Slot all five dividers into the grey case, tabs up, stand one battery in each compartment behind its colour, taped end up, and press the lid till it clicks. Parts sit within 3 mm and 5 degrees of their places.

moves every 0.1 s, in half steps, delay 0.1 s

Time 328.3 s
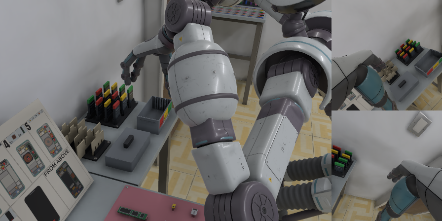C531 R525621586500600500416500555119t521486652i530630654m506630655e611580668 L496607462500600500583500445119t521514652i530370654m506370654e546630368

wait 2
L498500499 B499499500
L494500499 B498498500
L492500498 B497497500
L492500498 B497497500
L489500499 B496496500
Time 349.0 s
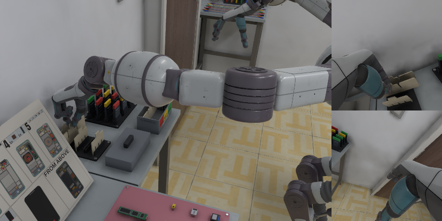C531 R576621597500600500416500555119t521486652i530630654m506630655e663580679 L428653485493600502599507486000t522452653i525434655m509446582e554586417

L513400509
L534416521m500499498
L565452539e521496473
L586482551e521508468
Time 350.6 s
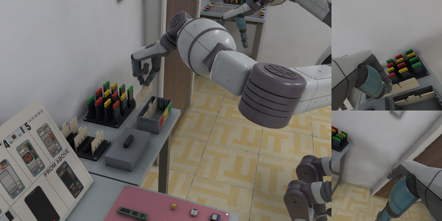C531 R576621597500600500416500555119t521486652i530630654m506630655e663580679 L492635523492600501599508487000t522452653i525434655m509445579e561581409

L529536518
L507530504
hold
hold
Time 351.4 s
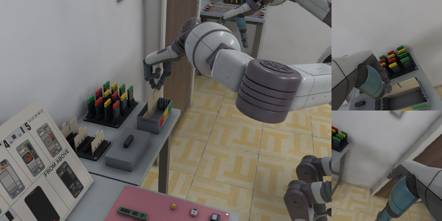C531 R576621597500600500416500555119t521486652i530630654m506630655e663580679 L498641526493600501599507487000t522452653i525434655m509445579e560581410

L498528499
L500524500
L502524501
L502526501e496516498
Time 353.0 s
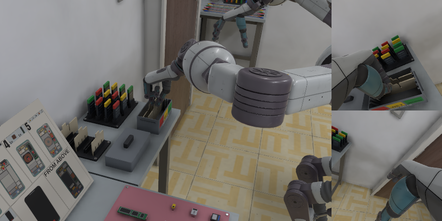C531 R576621597500600500416500555119t521486652i530630654m506630655e663580679 L498659526493600501599507488000t522452653i525433655m509444579e558586411

Lt500501500i500499500
hold
Lt500501500i500499500
Lt500501500i500499500
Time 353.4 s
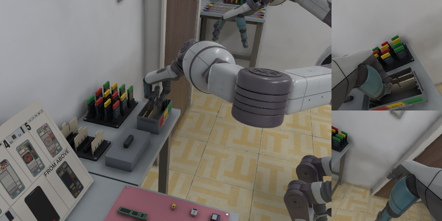C531 R576621597500600500416500555119t521486652i530630654m506630655e663580679 L498659526493600501599507488000t521453653i525432655m509444579e558586411

Lt500502500i499497500
Lt500502500
Li499496500
Lt501500500
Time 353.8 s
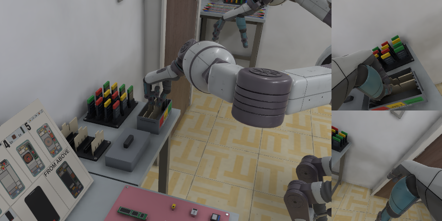C531 R576621597500600500416500555119t521486652i530630654m506630655e663580679 L498659526493600501599507488000t521456653i525432654m509444579e558586411

Lt500499500i499496501
L503500499
Lt500499500i499496501
L504500497
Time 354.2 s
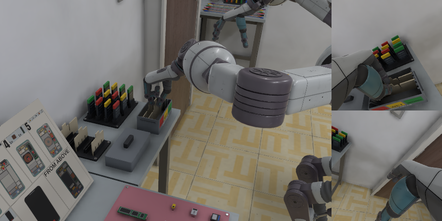C531 R576621597500600500416500555119t521486652i530630654m506630655e663580679 L499659526493600501599507488000t521455653i524429655m509444579e558586411

L505498498
L505488498
L503476499501500503500m500500502
L498460499502500508500t500501500m500502508
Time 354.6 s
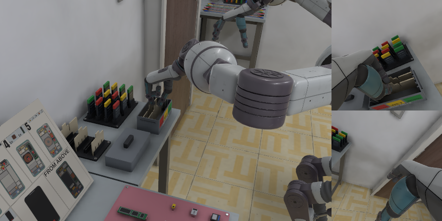C531 R576621597500600500416500555119t521486652i530630654m506630655e663580679 L500658526493600501599507488000t521455653i524427655m509444579e559586410

L494454494504502514500t500503500i500499500m500501505
L467458480504504514500t500504500i500498500m500501508
L435470465503504511500m500500506
L411484455m500500506
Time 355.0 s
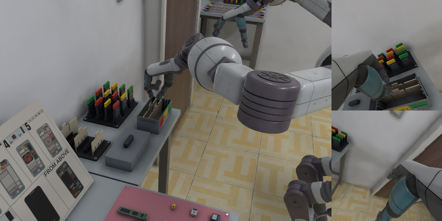C531 R577621597499600500416500555119t521486652i530630654m506630655e663580679 L495649523484599504598516486002t521458653i524426655m509446588e562588405

L401496452502500501500
L401500452m500500502
L401500452e497512501
L401500452e496506503
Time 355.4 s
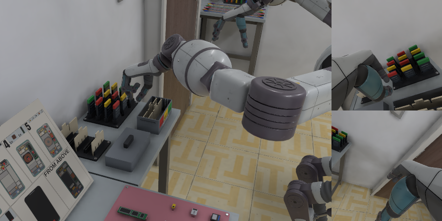C531 R576621597500600500416500555119t521486652i530630654m506630655e663580679 L477648515484599505598517486003t521459653i524425655m509446592e563589404

L399502451e494498508
L399500451e487496516
L401500452e486494518
L401500452
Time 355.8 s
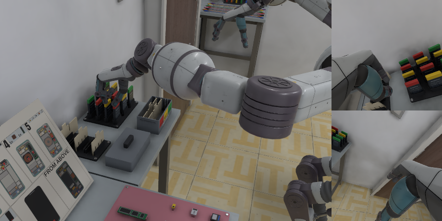C531 R576621597499600500416500555119t521486652i530630654m506630655e663580679 L453648504484599505598517486003t521459653i524425655m509446592e560588407

L401502452
L399500451
L403502453
L415518459
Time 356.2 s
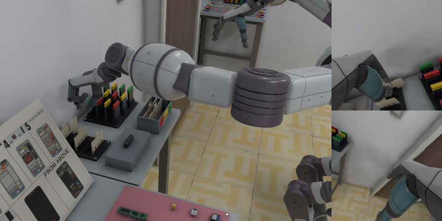C531 R576621597500600500416500555119t521486652i530630654m506630655e663580679 L435647495484599505598517486003t521459653i524425655m509446592e557586413

L431534468
L460542481
L486536492
L500522500
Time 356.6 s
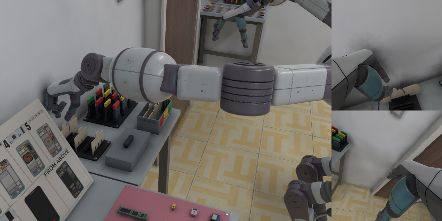C531 R576621597500600500416500555119t521486652i530630654m506630655e663581679 L420654488484599505598517486003t521459653i524425655m509446592e551586420

hold
hold
hold
hold
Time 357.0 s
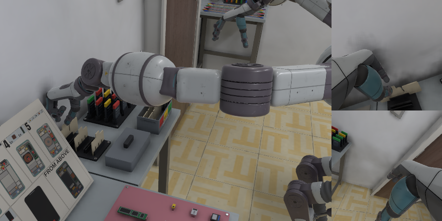C531 R576621597500600500416500555119t521486652i530630654m506630655e663580679 L420656488483598505597518486003t521459653i524425655m509446592e551587420

hold
L500508500
L502518501
L499522502
L499518502t500499501i500503500
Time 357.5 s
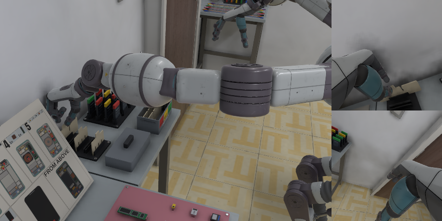C531 R576621597500600500416500555119t521486652i530630654m506630655e663581679 L421658488483598505597518486003t521459653i524425655m509446592e551587421

L500512500t500496501i500506500
L501508498t500495500
Lt500494500i501507500
Lt500494500i501506500
